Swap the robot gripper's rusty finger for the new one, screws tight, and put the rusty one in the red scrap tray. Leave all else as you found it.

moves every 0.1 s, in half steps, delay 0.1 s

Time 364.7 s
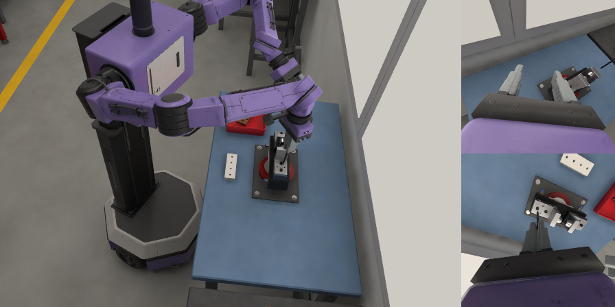C550 R560724448500600500455500589005e478673426 L578724506562557446435500424060e535691618

R500532497e501522490
R499532499
R499526499
R499518499
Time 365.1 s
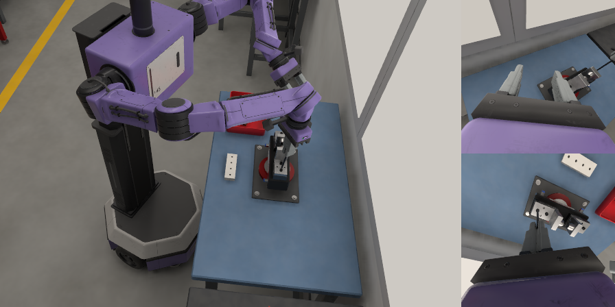C550 R560729447500600500454500589004e479676425 L578724506562557446435500424060e534691618

R500512500500504500500
R501506499500524500500
R500506497500542500500
R500504497500540500500
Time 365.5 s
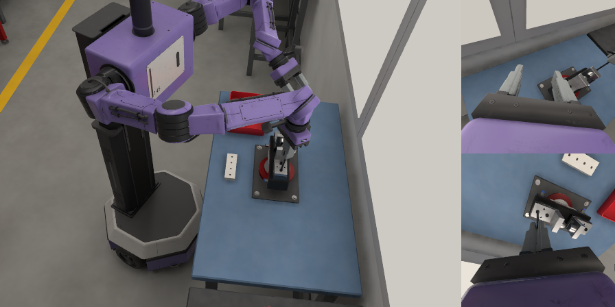C550 R559731447500600500457499590005e479677425 L578724506562557446435500424060e534691618

hold
hold
hold
hold
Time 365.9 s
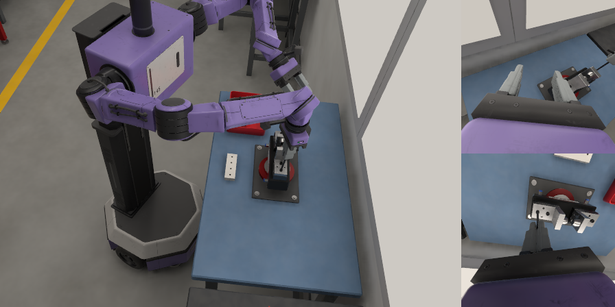C550 R559732447500600501473500596004e478676425 L578724506562557446435500424060e534691618

R501502499499520501500
R500502497499540501500e502496504
R501502496500556500500
R501502496500562500500
